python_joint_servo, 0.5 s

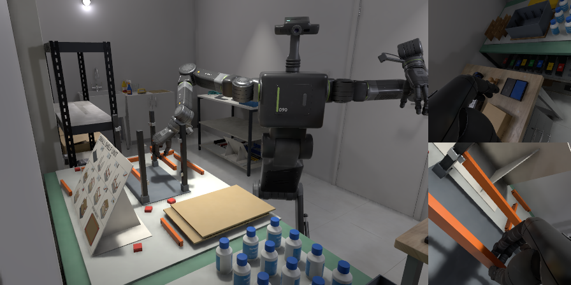R joints 70 126 -104 131 32 -62 78, 130 -593 134, -23 -16 -96, 60 -80 -1, 6, tips 14 34 124, 23 54 125, 6 55 125, -9 40 61, -19 36 57. L joints 92 95 -51 131 95 -91 37, 297 369 407, 0 0 -100, -100 0 0, 96, tips 15 12 123, 21 -106 124, 4 -106 125, -13 -107 122, -28 -104 102. Torso joints 387. Base. Camera 1367 -233 598, -95 -9 -30, -9 100 0
right.servo_j([1.226, 2.192, -1.821, 2.292, 0.564, -1.083, 1.370])
right.gripper.move(0.006)
right.move_thumb(0.014, 0.034, 0.124)
right.move_index(0.023, 0.054, 0.125)
right.move_middle(0.006, 0.055, 0.125)
right.move_ring(-0.009, 0.040, 0.061)
right.move_little(-0.019, 0.036, 0.057)
left.servo_j([1.605, 1.654, -0.884, 2.282, 1.655, -1.596, 0.640])
left.gripper.move(0.096)
left.move_thumb(0.015, 0.012, 0.123)
left.move_index(0.021, -0.106, 0.124)
left.move_middle(0.004, -0.106, 0.125)
left.move_ring(-0.013, -0.107, 0.122)
left.move_little(-0.028, -0.104, 0.102)
torso.move(0.387)
base.move(0.000, 0.000, 0.000)

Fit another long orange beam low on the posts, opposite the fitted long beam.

right.servo_j([1.223, 2.218, -1.852, 2.347, 0.517, -1.119, 1.421])
right.gripper.move(0.000)
right.move_thumb(0.017, 0.052, 0.118)
right.move_index(0.021, 0.044, 0.121)
right.move_middle(0.005, 0.045, 0.120)
right.move_ring(-0.010, 0.040, 0.060)
